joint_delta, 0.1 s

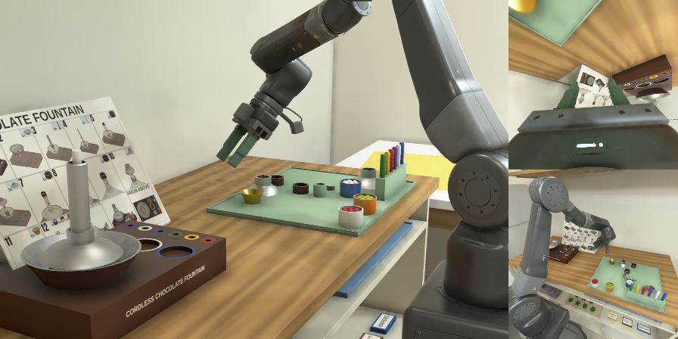R joints 21 39 74 44 62 87, 623 -119 983, 39 51 -77, -79 61 0, 56. Torso joints 441. Base. Camera -85 1093 1296, 46 -86 -23, -88 -47 0

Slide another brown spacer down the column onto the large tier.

R554537449494525493500 B500500500
